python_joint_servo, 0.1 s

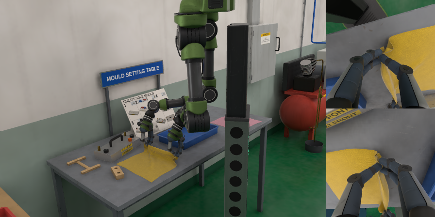R joints -19 -8 93 31 -58 127, 423 -51 60, 0 0 -100, -46 -89 0, 0, tips 0 -5 145, 12 5 147, -12 4 146. L joints -68 -22 105 -37 -98 -70, 216 56 59, 0 0 -100, 74 67 0, 0, tips 0 4 145, 12 -5 148, -12 -6 146. Torso joints 830. Base. Camera -187 1606 833, 27 -91 -30, -96 -27 -5
right.servo_j([-0.331, -0.133, 1.630, 0.547, -1.019, 2.208])
right.gripper.move(0.000)
right.move_thumb(0.000, -0.005, 0.145)
right.move_index(0.012, 0.005, 0.147)
right.move_middle(-0.012, 0.004, 0.146)
left.servo_j([-1.195, -0.387, 1.839, -0.649, -1.708, -1.216])
left.gripper.move(0.000)
left.move_thumb(0.000, 0.004, 0.145)
left.move_index(0.012, -0.005, 0.148)
left.move_middle(-0.012, -0.006, 0.146)
torso.move(0.830)
base.move(0.000, 0.000, 0.000)

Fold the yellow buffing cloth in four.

right.servo_j([-0.335, -0.130, 1.634, 0.544, -1.023, 2.216])
right.move_thumb(0.000, 0.023, 0.126)
right.move_index(0.012, -0.020, 0.132)
right.move_middle(-0.012, -0.018, 0.133)
left.servo_j([-1.190, -0.391, 1.848, -0.653, -1.709, -1.223])
left.move_thumb(0.000, -0.025, 0.125)
left.move_index(0.012, 0.022, 0.132)
left.move_middle(-0.012, 0.016, 0.133)
